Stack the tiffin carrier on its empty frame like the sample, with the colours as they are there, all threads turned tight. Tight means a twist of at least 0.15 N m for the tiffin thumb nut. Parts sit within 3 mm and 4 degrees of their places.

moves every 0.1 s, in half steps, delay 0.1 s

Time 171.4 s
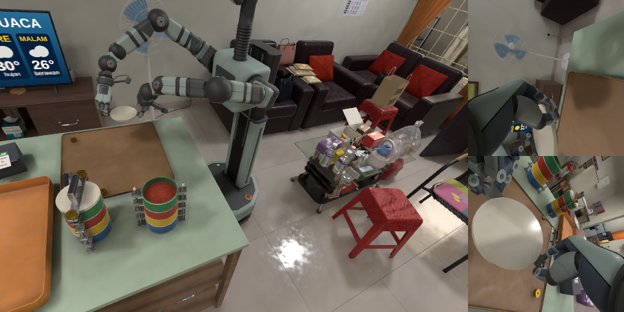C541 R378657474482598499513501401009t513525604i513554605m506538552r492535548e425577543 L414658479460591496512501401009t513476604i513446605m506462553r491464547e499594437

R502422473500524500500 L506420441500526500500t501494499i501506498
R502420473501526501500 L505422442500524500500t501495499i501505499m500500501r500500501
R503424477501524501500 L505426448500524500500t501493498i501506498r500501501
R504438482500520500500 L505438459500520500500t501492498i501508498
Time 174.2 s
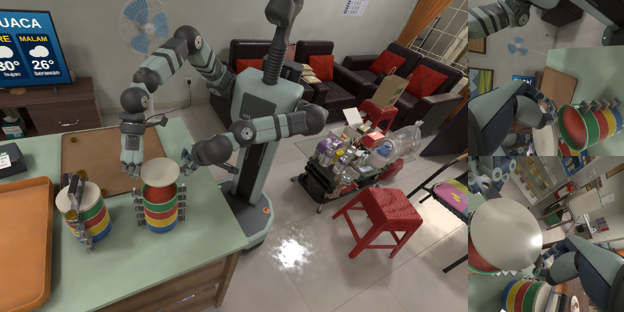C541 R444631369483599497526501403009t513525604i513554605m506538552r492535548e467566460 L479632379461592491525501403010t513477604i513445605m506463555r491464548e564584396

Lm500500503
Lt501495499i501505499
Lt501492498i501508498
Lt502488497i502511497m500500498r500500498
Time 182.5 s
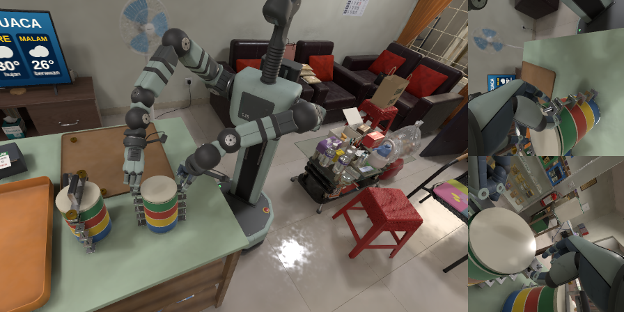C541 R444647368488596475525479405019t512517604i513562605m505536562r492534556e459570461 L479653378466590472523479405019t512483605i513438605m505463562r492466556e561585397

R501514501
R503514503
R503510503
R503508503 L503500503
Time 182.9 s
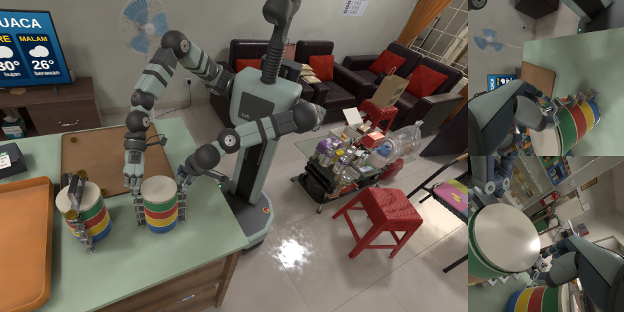C541 R444650368488596476525479405019t512517604i513562605m505536562r492534556e459571460 L478653377466590472523479405019t512483605i513438605m505463562r492466556e561585397

R501504504 L501500504
R501500507 L500498506
R501498507 L501498507
R503498506 L504498507
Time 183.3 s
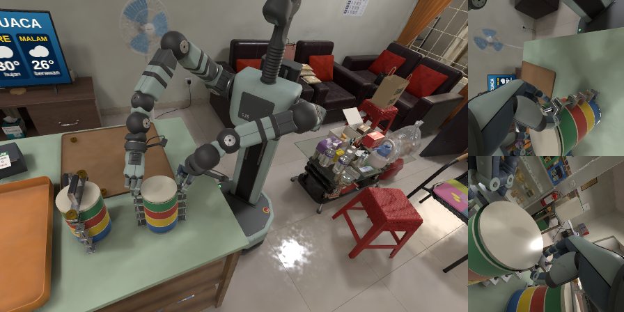C541 R444651368488596476525479405019t512517604i513562605m505536562r492534556e458571460 L478653378466590472523479405019t512483605i513438605m505463562r492466556e560585397

R504498507 L506498506
L506498506
hold
R503498503 Lt501499499
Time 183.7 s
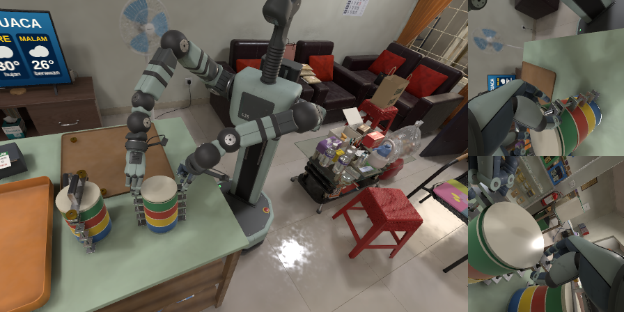C541 R444651369488596476525479405020t512517604i513563606m505536562r492534556e458571461 L479653379466590472523479405021t512484605i513438605m505463562r492466556e561584397

R503498500i499498500 L503500500
R504498499 L503500497t501498499
R504498499 L503498497
Ri500498499 Lt500499500
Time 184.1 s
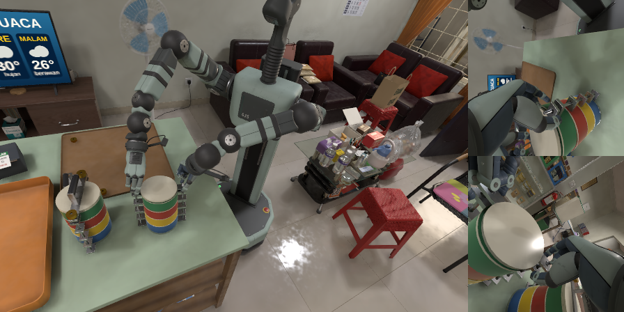C541 R445651369488596476525479405019t512517604i512562606m505536562r492534556e458571461 L479653378466590472523479405020t513483604i513438605m505463562r492466556e561585397

R503498500i500499499
hold
Ri500501500
hold
R501498501501500501500t500502500i500500501 L503498503501500501500i500501500
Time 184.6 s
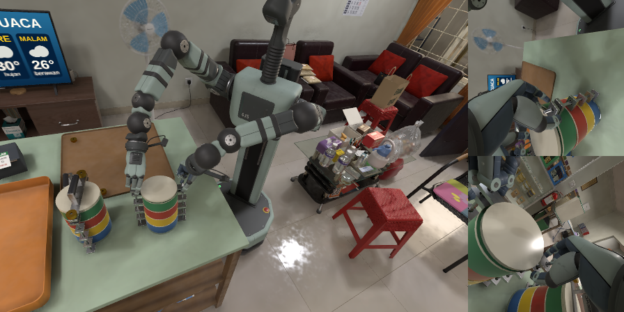C541 R445651369488596476525479405019t512517604i512561605m505536562r492534556e459571460 L479653378466590472523479405019t513483604i513438605m505463562r492466556e561585397

R501496499508500503500t500505500i500496500 L504498499508500503500t500496500i500504500
R501492493517500503500 L503498494516500504500
R503492492520500503500t500504500i500494500 L503498492520500506500t500496500i500504500
R501494493518500504500t500503500i500495500 L504498493518500504500t500502500i500504500
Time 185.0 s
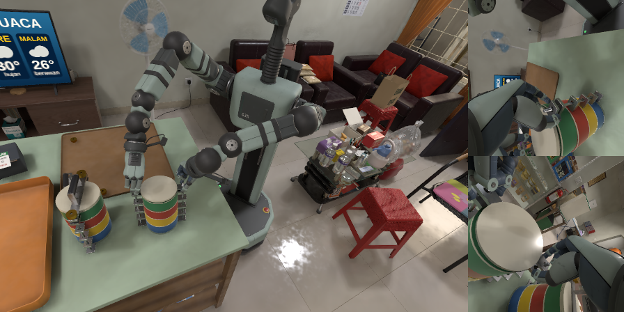C541 R444650368486598486525490404013t513522604i513558605m505536562r492534556e462571457 L478653377463591481524490403014t513480604i513442605m505463562r492466556e562589394

R503494497510500504500t500501500i500499500 L503498497511500503500t500497499i500504499r500500499
R501496501t501506499i501495499m500500499r500500499 Lt500492498i501508498m500500498r500500498
R501496504500500500500t501511497i502490497m501500497r500500497 Lt501486497i502512496m500500497r500500497
Rt501514496i502488496
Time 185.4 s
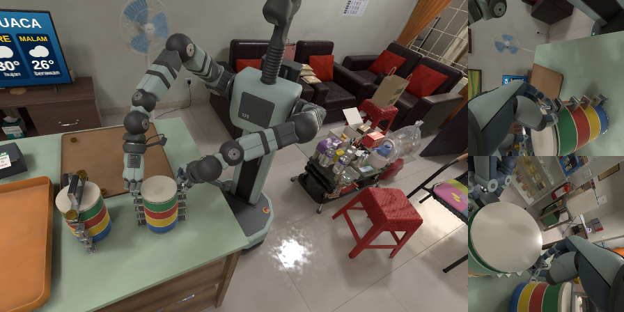C541 R444650367484598490525495403009t513524604i513555605m505536562r492534555e463571456 L478653377462591486524495403010t513477603i513446605m505463561r492466554e562591393

Rm500500497 Li501510497m500500497r500500498
Ri501488497m500500497r500500498 Lr500500498
Rr500500498 Lt501489497i501511497m500500497r500500498
Rm500500497r500500498 Lr500500498
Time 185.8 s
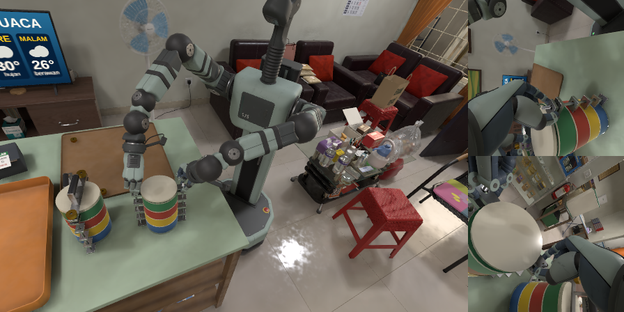C541 R444650367485598491525495403008t513525604i513555605m505536558r492534552e463571456 L478653377462591486524495403009t513476604i513446604m505463558r492466551e562591393

Rr500500498
Rt501510497i501490497m500500497r500500498 Lm500500498r500499498
Rt501509498i501492498r500500498
Rt500508498m500501498r500501498
Rt500507498i501493498r500501498 Lm500500498r500499498
R501498501501500501500t501506498i501494498 L503496503
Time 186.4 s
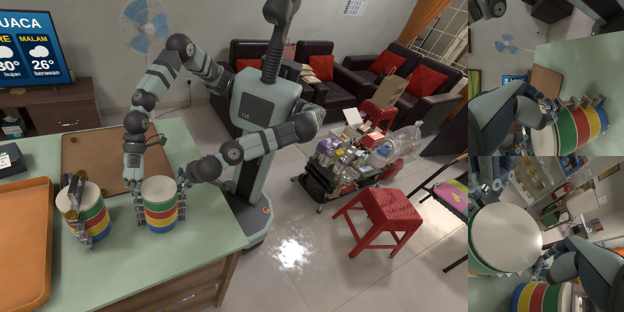C541 R444650367485598490525495403009t513525604i513555605m505537553r492535548e463571456 L478653377462591486524495403009t513476604i513446605m505463555r492465549e562591393

R501496501504500501500t501506499i501495499r500501499 L503492503503500500500
R501496501504500501500m500500501r500501500 L504490501506500500500
R503496503504500501500t500510497i501491497 L504492501504500501500
Rt500509497m500501500 L504492504504500501500
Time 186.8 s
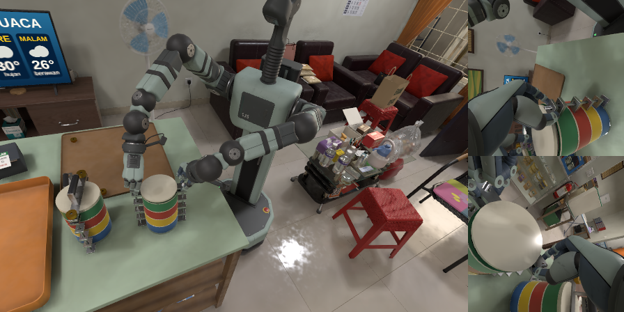C541 R444650367484598493525497403009t513525604i513555605m505537553r492536547e464572456 L479652377462592488524497403009t513476604i513446605m505463553r492465547e562591393

R503496503501500501500t500509498i501491498 L503492506
Rt500510498i501490498m500500499r500500499
Rt501513497i502488497
Rt501511497i502489497
Rt501508498i501492498
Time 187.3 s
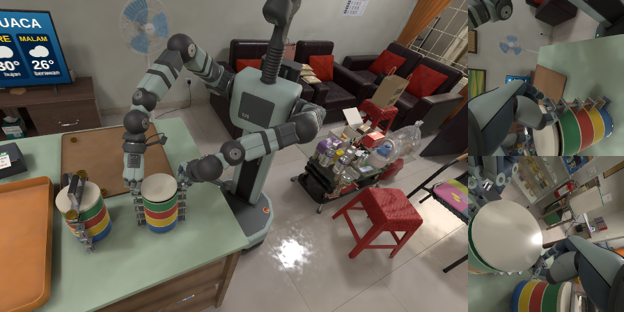C541 R444649368483598494525499403009t513525604i513555605m505538553r492536547e465571455 L478651377462592489524499403009t513476604i513446605m505463553r492465547e562591393

Rt500506498i500494498r500500501
Rt500504499i500496499m500500502
R503500503t500503499i500497499m500499503r500499503
Rm500499504r500499503 L504500504
R501502504t500504499r500499503 L504502504
